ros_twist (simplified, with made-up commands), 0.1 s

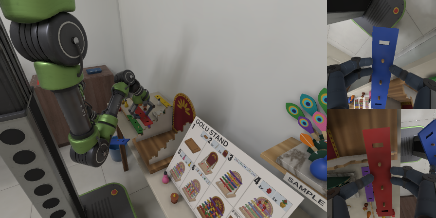R 374 0 159, -1 -3 -100, -100 1 1, 32, tips 0 -24 128, 12 25 131, -12 25 130. L 158 24 55, 13 -30 -94, 80 60 -8, 32, tips 0 24 129, 12 -25 131, -12 -25 131. Base. Camera 109 -738 666, 40 76 -51, 88 -47 -1

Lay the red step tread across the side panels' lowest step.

right_twist: {linear: {x: -0.087, y: -0.223, z: -0.037}, angular: {x: 0.08, y: -0.03, z: 0.04}}
right_gripper: {position: 0.017}
right_thumb: {thumb_x: 0.000, thumb_y: 0.000, thumb_z: 0.000}
right_index: {index_x: 0.000, index_y: 0.000, index_z: 0.000}
right_middle: {middle_x: 0.000, middle_y: 0.000, middle_z: 0.000}
left_twist: {linear: {x: 0.000, y: 0.000, z: 0.000}, angular: {x: 0.00, y: 0.00, z: 0.00}}
left_gripper: {position: 0.017}
left_thumb: {thumb_x: 0.000, thumb_y: 0.000, thumb_z: 0.000}
left_index: {index_x: 0.000, index_y: 0.000, index_z: 0.000}
left_middle: {middle_x: 0.000, middle_y: 0.000, middle_z: 0.000}
cmd_vel: {linear: {x: 0.000, y: 0.000}, angular: {z: 0.00}}
